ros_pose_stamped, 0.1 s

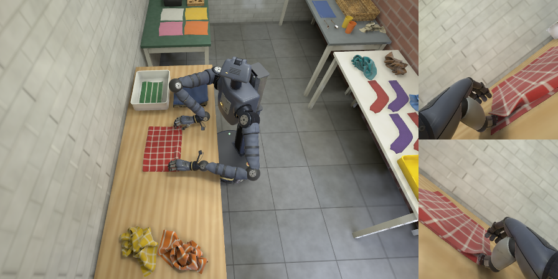R 455 -89 37, 62 -18 -77, 73 -22 64, 38, tips 15 20 124, 21 73 125, 4 73 125, -13 74 122, -28 75 109. L 603 189 37, 58 -34 -74, -64 38 -67, 38, tips 15 -21 124, 21 -73 126, 4 -73 125, -12 -73 122, -28 -76 109. Base. Camera 660 885 1423, -23 -48 -85, -90 44 -1
right_pose: {position: {x: 0.4554, y: -0.0889, z: 0.0374}, orientation: {x: 0.754, y: 0.561, z: 0.208, w: 0.272}}
right_gripper: {position: 0.0378}
right_thumb: {thumb_x: 0.0152, thumb_y: 0.0201, thumb_z: 0.1241}
right_index: {index_x: 0.0208, index_y: 0.0728, index_z: 0.1255}
right_middle: {middle_x: 0.0041, middle_y: 0.0730, middle_z: 0.1250}
right_ring: {ring_x: -0.0127, ring_y: 0.0739, ring_z: 0.1220}
right_little: {little_x: -0.0275, little_y: 0.0755, little_z: 0.1088}
left_pose: {position: {x: 0.6029, y: 0.1892, z: 0.0367}, orientation: {x: -0.463, y: 0.809, z: -0.313, w: 0.180}}
left_gripper: {position: 0.0377}
left_thumb: {thumb_x: 0.0152, thumb_y: -0.0205, thumb_z: 0.1244}
left_index: {index_x: 0.0212, index_y: -0.0734, index_z: 0.1256}
left_middle: {middle_x: 0.0039, middle_y: -0.0731, middle_z: 0.1253}
left_ring: {ring_x: -0.0121, ring_y: -0.0731, ring_z: 0.1216}
left_little: {little_x: -0.0276, little_y: -0.0756, little_z: 0.1094}
base: {forward: 0.0000, left: 0.0000, turn_left: 0.000}

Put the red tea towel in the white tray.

right_pose: {position: {x: 0.4530, y: -0.0884, z: 0.0378}, orientation: {x: 0.755, y: 0.563, z: 0.203, w: 0.269}}
right_thumb: {thumb_x: 0.0153, thumb_y: 0.0199, thumb_z: 0.1242}
right_middle: {middle_x: 0.0042, middle_y: 0.0734, middle_z: 0.1253}
right_ring: {ring_x: -0.0126, ring_y: 0.0740, ring_z: 0.1220}
right_little: {little_x: -0.0278, little_y: 0.0748, little_z: 0.1095}
left_pose: {position: {x: 0.6010, y: 0.1914, z: 0.0365}, orientation: {x: -0.465, y: 0.809, z: -0.309, w: 0.180}}
left_gripper: {position: 0.0381}
left_thumb: {thumb_x: 0.0151, thumb_y: -0.0207, thumb_z: 0.1244}
left_index: {index_x: 0.0212, index_y: -0.0736, index_z: 0.1253}
left_middle: {middle_x: 0.0040, middle_y: -0.0737, middle_z: 0.1257}
left_ring: {ring_x: -0.0121, ring_y: -0.0732, ring_z: 0.1216}
left_little: {little_x: -0.0276, little_y: -0.0752, little_z: 0.1094}
